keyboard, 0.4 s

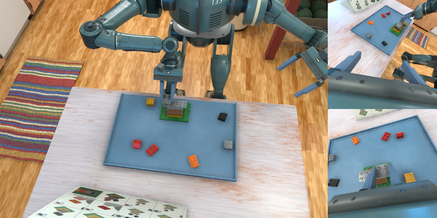R -41 864 543, -11 73 -67, -99 0 15, 30. L 400 758 531, -74 64 -20, -27 -1 96, 110. Base. Camera 1735, -5 87 49, 100 6 0

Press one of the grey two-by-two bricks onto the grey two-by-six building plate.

R> f6 s3 x29
